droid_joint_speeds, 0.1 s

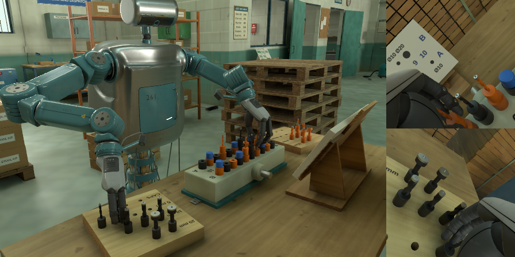R joints 52 73 -54 105 39 -70 73, 516 -466 848, 0 0 -100, 81 -59 0, 28, tips 15 25 124, 24 68 125, 6 68 125. L joints 77 10 -64 84 33 -86 55, 603 7 925, 0 -1 -100, -99 10 0, 9, tips 15 -35 123, 25 -58 125, 5 -59 125. Torso joints 257. Base. Camera 1075 -812 1238, -65 71 -28, 74 67 -2

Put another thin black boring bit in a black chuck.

[0.00, 0.00, 0.00, 0.01, 0.00, -0.01, 0.00, 0.71, 0.000, 0.000, 0.000, 0.000, 0.000, 0.000, 0.000, 0.000, 0.000, 0.00, 0.00, 0.00, 0.00, 0.00, 0.00, 0.00, 1.00, 0.000, 0.000, 0.000, 0.000, 0.000, 0.000, 0.000, 0.000, 0.000, 0.000, 0.000, 0.000, 0.00]
